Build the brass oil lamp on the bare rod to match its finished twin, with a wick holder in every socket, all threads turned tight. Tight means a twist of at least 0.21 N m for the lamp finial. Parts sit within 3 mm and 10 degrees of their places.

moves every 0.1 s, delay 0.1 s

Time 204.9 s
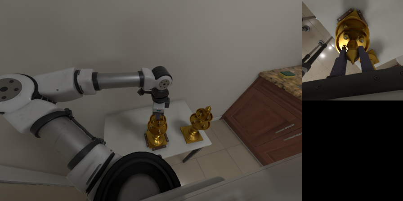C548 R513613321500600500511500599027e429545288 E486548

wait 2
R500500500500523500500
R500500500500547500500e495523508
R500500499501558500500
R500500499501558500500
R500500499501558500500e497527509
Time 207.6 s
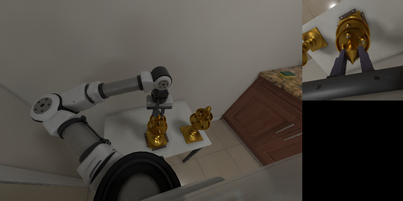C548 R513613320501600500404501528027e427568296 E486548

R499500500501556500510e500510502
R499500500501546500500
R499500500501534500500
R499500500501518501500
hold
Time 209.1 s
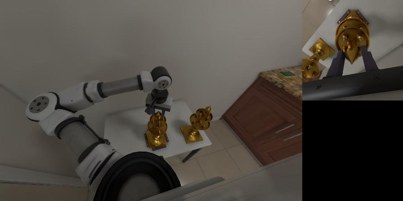C548 R513613320500600500400500507037e427564295 E486548

R500500500500442499500
R500500500500442499500
R501500500499442500500
R501500500499442500500
R500500500499443500500
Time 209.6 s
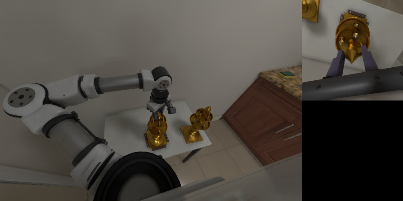C548 R513613321500600500443500418037e428552291 E486548

R499500500499442499500e500493495
R500500500500442499500e501495497
R500500501500442500500e499502500
R500500500499442500500e501497499
R501500500499442499500e499504501
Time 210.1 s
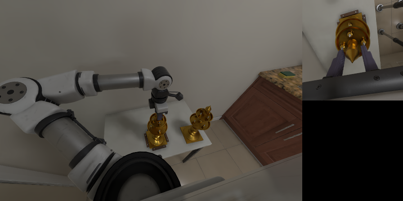C548 R513613321500600500542500409037e428548289 E486548

R500500500499442500500e500498500
R500500500499443500500e499503501
R500500500500442500500e501497499
R500500500500442500500e498503500
R500500500499442500500e499498499
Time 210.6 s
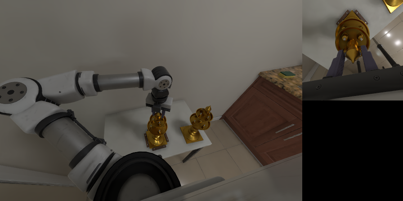C548 R513613321500600500600500490037e428549289 E486548

R500500500499442499500e499503500
R500500500499442500500e500497499
R500500500499442500500e499503501
R500500500499442500500e502497500
R500500500500444500463
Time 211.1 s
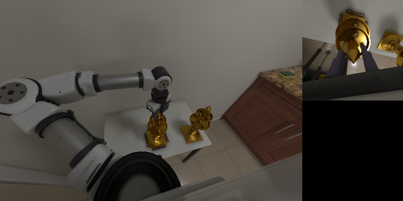C548 R513613321501600500559500581037e428549289 E486548

R500500500500454500500
R500500500499467500500e502494498
R500500500499482500500
Re499505502
hold
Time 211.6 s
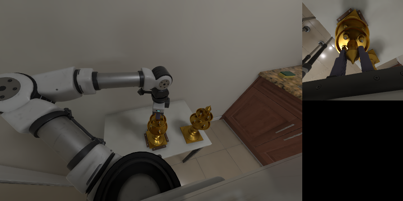C548 R513613321500600500512500599027e429544288 E486548

hold
hold
hold
R500500500500523500500
R500500500500546500500
R499500500501557500500
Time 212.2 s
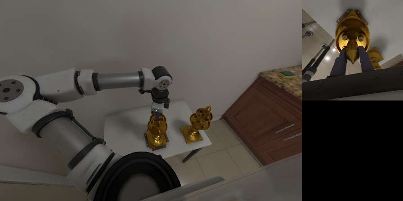C548 R513613321501600500542500591027e428549290 E486548

R499500499501558500500e495527508
R499500499501558500500
R499500499501558500500
R499500499501558500500
R499500499501558500500e497526506
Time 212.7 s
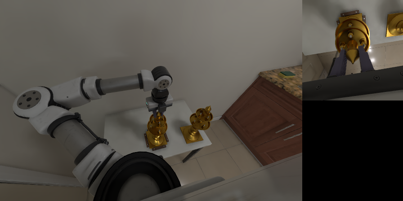C548 R513613321500600500599500510027e427561294 E486548

R499500499501558500500
R499500499501558500500
R499500499501558500500e499506500
R499500499501558500500e499502499
R498500499500558501500e499502500
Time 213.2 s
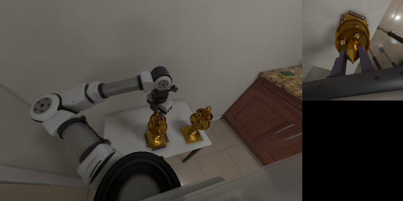C548 R513613321501600500559500419027e427568296 E486548

R498500500501558501500e500497499
R498500500501558501500
R498500500501558501500e500499500
R498500500502558501500e500497499
R498500500502558501500
